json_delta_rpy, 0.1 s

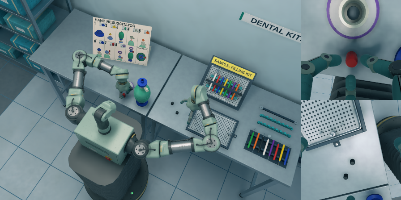R 428 -359 170, 0 0 -100, -66 75 0, 142, tips 0 -82 147, 71 41 147, -71 41 147. L 394 115 45, 0 0 -100, 66 -75 -1, 36, tips 0 26 147, 22 -13 146, -22 -13 146. Base. Camera -350 -415 1673, 43 19 -89, 46 -89 4

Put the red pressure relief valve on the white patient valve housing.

{"left": {"position": {"x": 0.0, "y": -0.3, "z": -1.5}}}
